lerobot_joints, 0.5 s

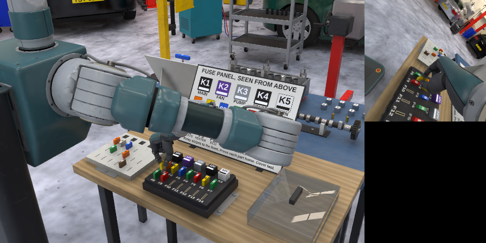R joints 60 53 -90 119 80 -44 -30, 370 -36 960, 0 1 -100, 1 100 1, 0, tips 15 37 124, 17 56 126, 7 45 63, -10 42 56, -22 42 51. Torso joints 834. Base. Camera -364 -674 1610, 70 53 -47, 59 -81 -4
{"j1.pos": 60.3, "j2.pos": 53.0, "j3.pos": -89.5, "j4.pos": 119.2, "j5.pos": 80.3, "j6.pos": -44.4, "j7.pos": -29.5, "grip.pos": 0, "thumb_x.pos": 15.4, "thumb_y.pos": 36.7, "thumb_z.pos": 124.0, "index_x.pos": 16.8, "index_y.pos": 55.8, "index_z.pos": 125.7, "middle_x.pos": 6.5, "middle_y.pos": 44.6, "middle_z.pos": 62.9, "ring_x.pos": -10.1, "ring_y.pos": 42.5, "ring_z.pos": 56.2, "little_x.pos": -21.9, "little_y.pos": 41.9, "little_z.pos": 51.2, "t1.pos": 834.2, "forward.pos": 0.0, "left.pos": 0.0, "turn_left.pos": 0.0}

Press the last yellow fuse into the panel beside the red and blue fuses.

{"j1.pos": 58.1, "j2.pos": 57.6, "j3.pos": -89.7, "j4.pos": 118.3, "j5.pos": 83.9, "j6.pos": -42.7, "j7.pos": -37.4, "grip.pos": 0, "thumb_x.pos": 17.0, "thumb_y.pos": 46.6, "thumb_z.pos": 121.0, "index_x.pos": 17.9, "index_y.pos": 46.6, "index_z.pos": 121.5, "middle_x.pos": 6.5, "middle_y.pos": 44.6, "middle_z.pos": 62.7, "ring_x.pos": -10.5, "ring_y.pos": 42.0, "ring_z.pos": 56.7, "little_x.pos": -21.6, "little_y.pos": 41.9, "little_z.pos": 51.2, "t1.pos": 834.2, "forward.pos": 0.0, "left.pos": -0.1, "turn_left.pos": 0.0}
